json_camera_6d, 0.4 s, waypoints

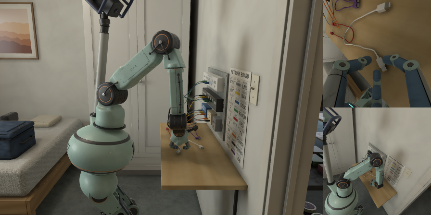R 101 200 1290, 11 55 83, -11 83 -54, 28, tips 0 -21 146, 19 10 146, -20 11 146. Base. Camera 1344, 1 -97 -23
{"arm": {"position": [0.101, 0.200, 1.290], "rotation": [0.988, 0.032, -0.151, -0.110, 0.834, -0.541], "gripper": 0.028, "thumb": [0.000, -0.021, 0.146], "index": [0.019, 0.010, 0.146], "middle": [-0.020, 0.011, 0.146]}, "base": [0.000, 0.000, 0.000]}

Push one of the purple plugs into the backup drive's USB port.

{"arm": {"position": [0.122, 0.154, 1.346], "rotation": [0.995, 0.014, -0.099, -0.065, 0.842, -0.535], "gripper": 0.028, "thumb": [0.000, -0.022, 0.146], "index": [0.019, 0.011, 0.146], "middle": [-0.020, 0.011, 0.146]}, "base": [0.000, 0.000, 0.000]}
